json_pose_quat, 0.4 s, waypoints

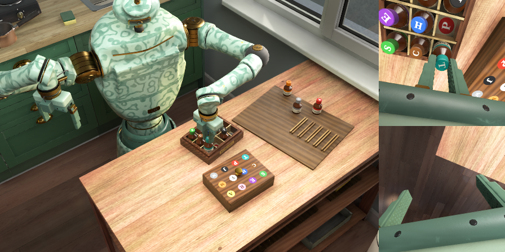R 362 -393 329, -1 1 -100, 74 67 0, 110. L 490 88 105, -1 0 -100, 96 28 -1, 21. Base. Camera 1412 -433 1237, -64 31 -71, 47 88 -4
{"right": {"position": [0.362, -0.393, 0.329], "rotation": [0.004, -0.407, -0.913, -0.001], "gripper": 0.110}, "left": {"position": [0.490, 0.088, 0.105], "rotation": [0.004, -0.600, -0.800, 0.000], "gripper": 0.021}, "base": [0.000, 0.000, 0.000]}

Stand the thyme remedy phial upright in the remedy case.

{"left": {"position": [0.490, 0.089, 0.084], "rotation": [0.006, -0.600, -0.800, -0.002], "gripper": 0.012}}
